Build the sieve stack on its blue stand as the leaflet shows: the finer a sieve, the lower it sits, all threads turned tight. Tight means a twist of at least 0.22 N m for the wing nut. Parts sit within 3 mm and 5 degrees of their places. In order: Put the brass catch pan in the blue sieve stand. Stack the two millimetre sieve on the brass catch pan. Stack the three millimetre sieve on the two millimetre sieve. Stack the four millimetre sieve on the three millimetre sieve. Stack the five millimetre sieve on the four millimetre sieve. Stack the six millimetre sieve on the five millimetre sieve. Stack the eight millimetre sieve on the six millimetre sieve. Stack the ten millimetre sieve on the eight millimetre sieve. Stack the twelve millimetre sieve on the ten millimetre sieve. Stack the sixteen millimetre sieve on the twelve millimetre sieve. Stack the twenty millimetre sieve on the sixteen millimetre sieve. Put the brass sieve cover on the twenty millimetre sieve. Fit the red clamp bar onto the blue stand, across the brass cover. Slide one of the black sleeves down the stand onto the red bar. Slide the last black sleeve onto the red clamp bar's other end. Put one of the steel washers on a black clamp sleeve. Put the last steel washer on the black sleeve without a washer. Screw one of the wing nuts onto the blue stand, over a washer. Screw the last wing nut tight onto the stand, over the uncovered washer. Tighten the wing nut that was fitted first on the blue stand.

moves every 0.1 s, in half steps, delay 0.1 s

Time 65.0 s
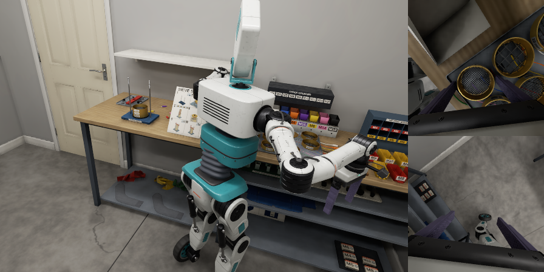C527 R641660433500600500415500447128e576602397 L583682592500600500568500573117e530594641

hold
L500500500500500500476
hold
hold
hold
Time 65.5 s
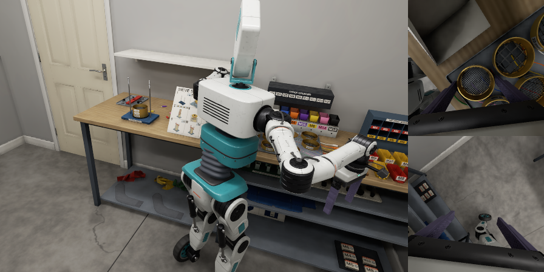C527 R641660433500600500415500447128e576602397 L583682592500600500568500573104e530594641

hold
hold
L500488500
L500468500
L502444510502504500500
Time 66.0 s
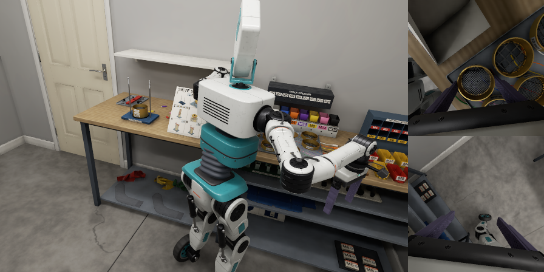C527 R641660433500600500415500447128e576602397 L583680592500600499568500573104e530594641

L507428528500512500500e478460503
L514424552500520500500e468462505
L518428571500526500500e464468505
L519432581500530502500
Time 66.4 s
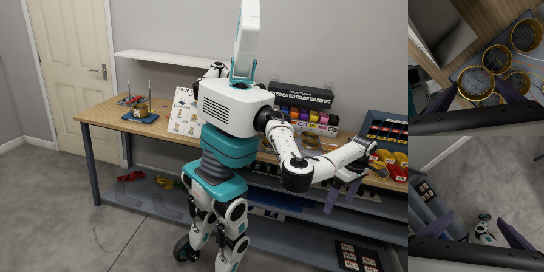C527 R641660433500600500415500447128e576601397 L585665600501600500576500565104e525587642

L521432585500532502500
L515432588502534500500
L505434588502536498500
L485440587502536500500
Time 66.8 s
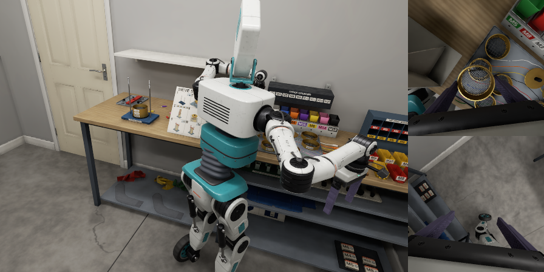C527 R641660433500600500415500447128e576601397 L589650618500600499590500544104e518582642

L463450585502536500500
L440462580500532500500
L422474570500524500500
L410484561502516502500e412508499
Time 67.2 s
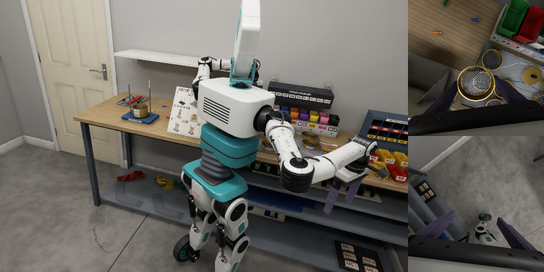C527 R641660433500600500415500447128e576601397 L579640636501600499598500521104e507582643

L404492551502512502500e408512493
L399496545500510502500e406518487
L397502539500510502500
L395506535500508502500
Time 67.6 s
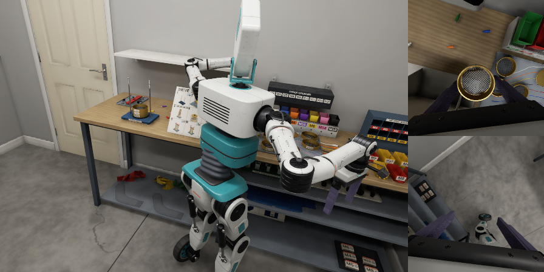C527 R641660433500600500415500447128e576601397 L558639647501600500599500512104e487585642

L395508533500508502500
L395508531500508500500
L395508529500508500500
L393506529500508502500
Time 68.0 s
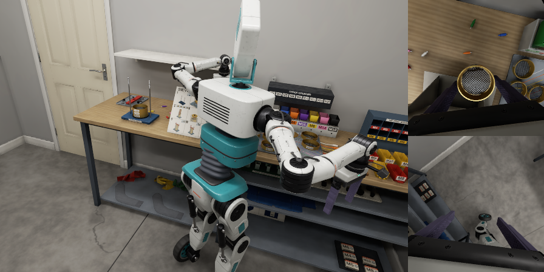C527 R641660433500600500415500447128e576601397 L535640655501600500600499505104e467592635

L393504529500508502500
L395502529500508502500
L395500529500510502500
L395498529500504502500
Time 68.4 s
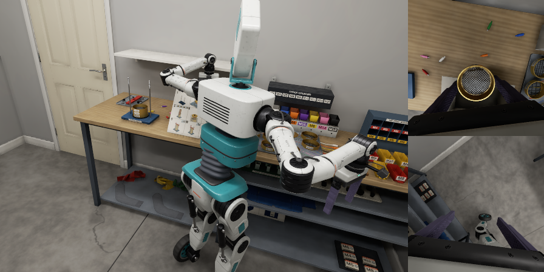C527 R641660433500600500415500447128e576601397 L509641662501600500600499498104e450601623

L393494527500492502500
L393490527500482502500e463502457
L395488527500478502500e467484461
L395482527502478502500e471474465
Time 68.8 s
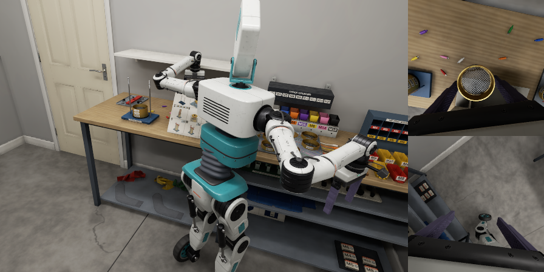C527 R641660433500600500415500447128e576601397 L488640667501600499600500506104e444603616

L395476527502478502500e475470469
Re502496500 L397472519500474500500e479462467
L396470507500472500500e479456463
L401468485502472502500e474450447
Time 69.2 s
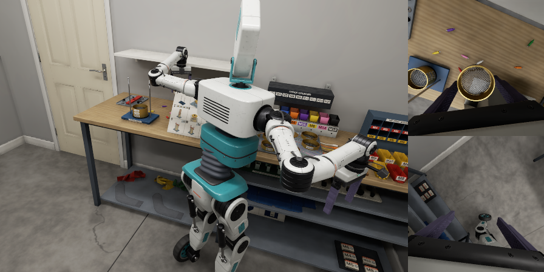C527 R641660433500600500415500447128e576601397 L465635671501600499597499524104e438596608

L409468461502470502500e472440431
L422472436500472502500e471440409
L437474416500478500500e477436395
L455480403500484500500e483450388
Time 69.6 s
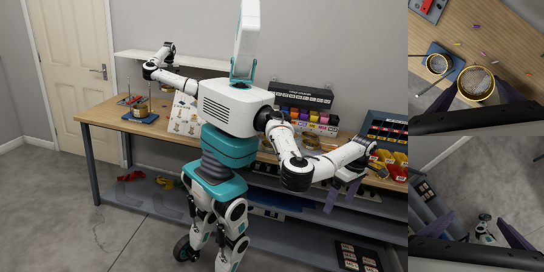C527 R641660433500600500415500447128e576601397 L446629661500600500590500544104e432584594

L469482399500488500500e489474396
L479488409498490500500
L486494424498492498500
L493498452498494498500e495516460
